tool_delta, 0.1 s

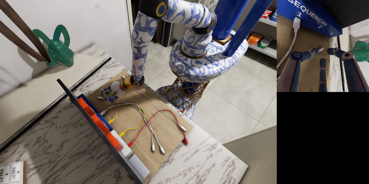R -239 684 400, -81 58 -1, -30 -41 86, 28, tips 0 -22 147, 19 10 147, -19 11 147. Base. Camera 772, -5 85 52, 100 6 0

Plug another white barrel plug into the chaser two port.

R505497513487492511501i500500500m500500500 B500500500
